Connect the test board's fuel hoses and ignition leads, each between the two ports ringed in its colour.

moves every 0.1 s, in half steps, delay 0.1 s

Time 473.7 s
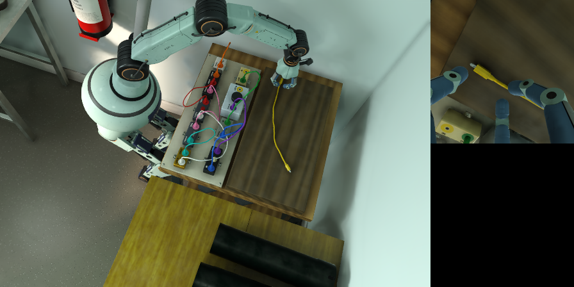C565 R594835480500600501475501403044t500444647i515509646m485509647e514736474

R497502500500512500500
R497502500500508500500
hold
hold
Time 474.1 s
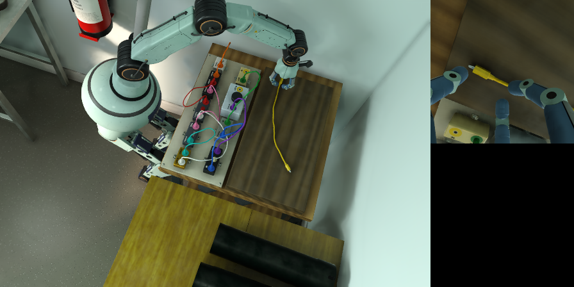C565 R593835480500600501465501406044t500444647i515509646m485509647e514736474

hold
R500512500
R500526503
R500528503
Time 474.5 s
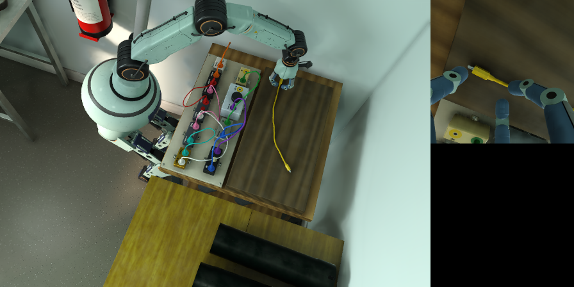C565 R593837481501600501464501407044t500444647i515509646m485509647e514736474

R500520500
R500514500
R501512502
R501510504
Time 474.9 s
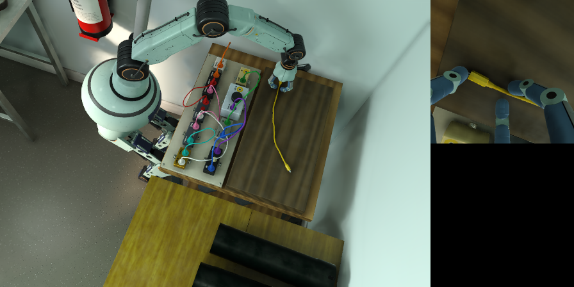C565 R593841481500600501464501407045t500444647i515509646m485509647e515738474

R501508504
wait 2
Ri497498500m503498500
hold
Ri497498500
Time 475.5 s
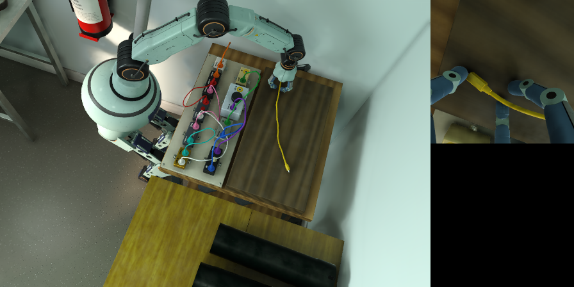C565 R593842481501600501464501407044t500444647i514508646m486509647e516738474

Rt500500501i497498500
Ri497498500m501499500
Rt500499500i497498500m501499500
Ri498499500m501499500
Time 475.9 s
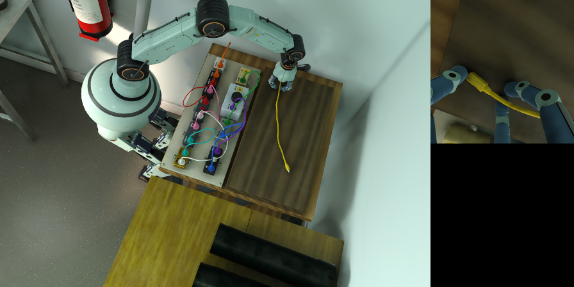C565 R593842482501600501464501407039t500443647i510506647m488507647e516738474

Rt500501499m501499500
Rt500502499
Rt500503499
Rt500504500
Rt500503501
